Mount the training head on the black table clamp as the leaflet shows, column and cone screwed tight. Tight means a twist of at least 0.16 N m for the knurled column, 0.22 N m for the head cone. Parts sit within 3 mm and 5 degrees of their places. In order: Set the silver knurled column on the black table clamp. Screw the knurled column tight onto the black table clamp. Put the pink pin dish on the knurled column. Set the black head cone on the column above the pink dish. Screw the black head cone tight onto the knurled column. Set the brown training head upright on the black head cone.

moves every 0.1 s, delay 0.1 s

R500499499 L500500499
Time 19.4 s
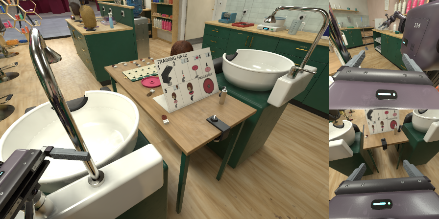C538 R627572292460550577589501545110e608564183 L461571284600507497497507400110e382598215 E495537

E491502
E467507
R499500499 E434515
E402522
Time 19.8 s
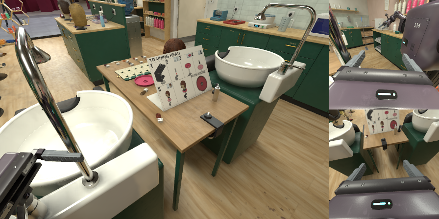C540 R618571307451550572583501556110e612564197 L455571279599507509508507401110e384598201 E488539

L499499499 E379528
E368530
E373529
E392524
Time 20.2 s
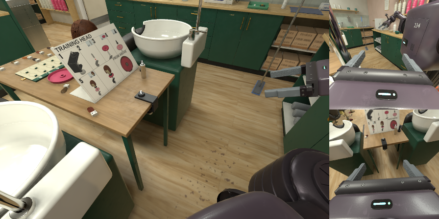C547 R561569357421550536542501591110e613561260 L435568249580507559559507419110e415595146 E457546

E424517
hold
hold
hold
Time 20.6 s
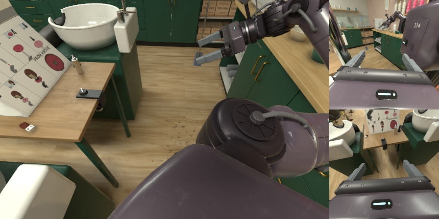C550 R526568369415550515518501598110e601560288 L432567233563507578577507437110e439594127 E442549

hold
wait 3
B498497503
B492488513
B483475528
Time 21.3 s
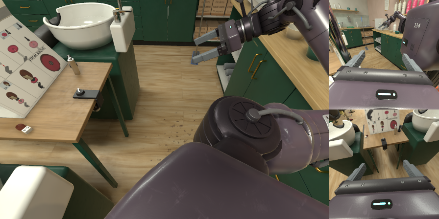C550 R526567369415550514517501598110e602560289 L432567232562507578578507437110e442594127 E442549

B476464540
B472458545
B473459544
B478466537
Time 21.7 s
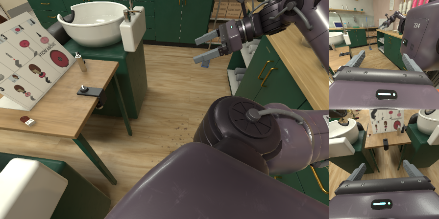C550 R526568369414550514517501598110e602560291 L433567232562507578578507437110e444594127 E442549

B486478524
R494498498 B495491510
B501493505
B503484508
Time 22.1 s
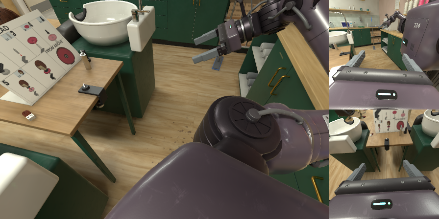C551 R525568369414550514517501598110e600560289 L432567232562507578578507438110e439594127 E442549

L501500502 B504470516
B505459521
B505450526
B506444528
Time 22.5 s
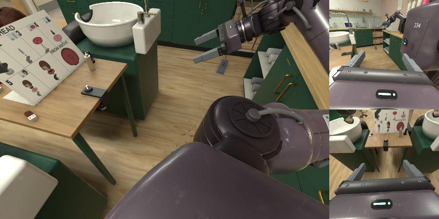C550 R526568370415550515517501598110e602560294 L433567233562507578578507437110e443594130 E442549

B507442530
B507443530
B507446529
B506451526
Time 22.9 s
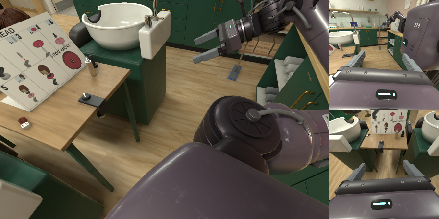C550 R525568369414550514517501598110e601560292 L432567232562507578578507437110e442594129 E442549

B505459521
B503470516
B502481510
B501492504
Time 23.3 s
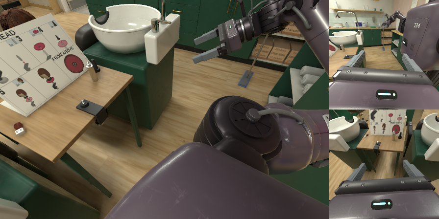C551 R525568369414550514517502598110e600560288 L432567232562507578578507437110e440594126 E442549

B503494502
B506488503
B511476505
B516466507
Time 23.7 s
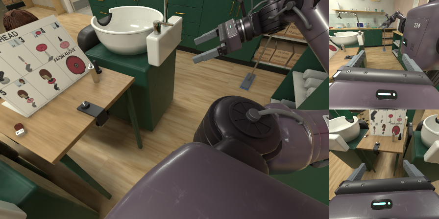C550 R526567370415550515517501598110e601560291 L432567233562506578578507437110e441594129 E442549

B520457510
B523451511
B525446512
B527444513
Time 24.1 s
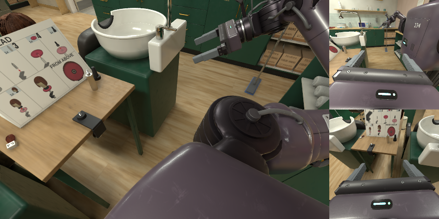C550 R525568369414550514517501598110e601560289 L432567232562507578578507437110e440594127 E442549

B528442513
B528442513
B527443513
B525447512
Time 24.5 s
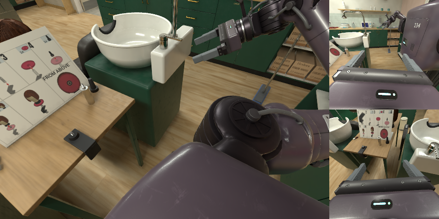C550 R525568369414550514517501598110e601560289 L432567232562507578578507437110e440594127 E442549

B523452511
B520458510
B516466508
B512475506
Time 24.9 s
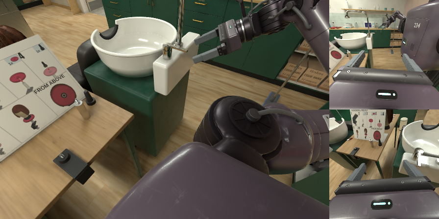C551 R525568369415550514517502598110e601560288 L432567232562507578578507437110e440594126 E442549

B507484503
hold
hold
hold
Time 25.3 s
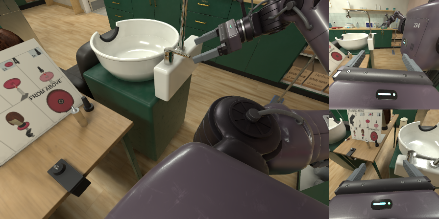C551 R525568369414550514517502598110e601560287 L432567232562507578578507437110e440594126 E442549

hold
hold
hold
hold
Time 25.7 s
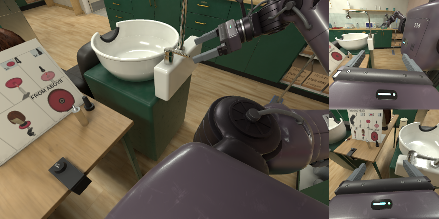C550 R525568369414550514517501598110e601560289 L432567232562507578578507437110e440594127 E442549

hold
hold
R500498499 L500499499
R500495499e500495500 L500495499e500495500
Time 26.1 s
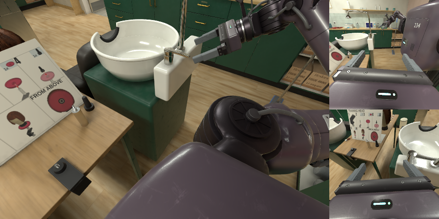C550 R525568369414550514517501598110e601560289 L432567232562507578578507437110e440594127 E442549

R501490499e500490500 L501490499e500490500
R501485499e500485500 L501485499e500485500
R501481499e500481500 L500481499e500481500
R500477499e500478500 L500477499e499479500
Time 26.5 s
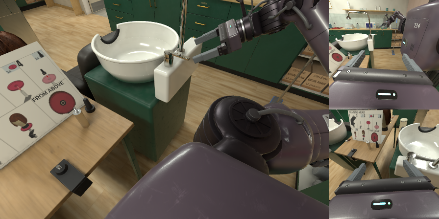C550 R525567369414550514517501598110e601558289 L432567232562507578578507437110e440593127 E442549

R500474499e500478501 L500475499e498480501
R500475499e500479501 L501476499e499481501
R500479499e500480501 L501479499e500480500
R500480499e500480500 L500480499e500480500
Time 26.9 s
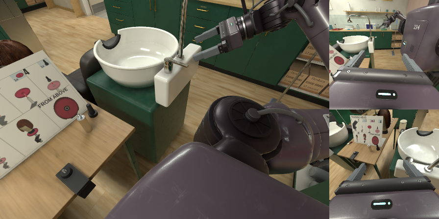C550 R525566369415550514517501598110e601558289 L432565232562507578578507437110e440593127 E442549

R501479499e500480500 L500479499e500480500
R501480499e500480500 L500480499e500480500
R500479499e500480500 L501480499e500480500
R500480499e500480500 L501481499e500480500
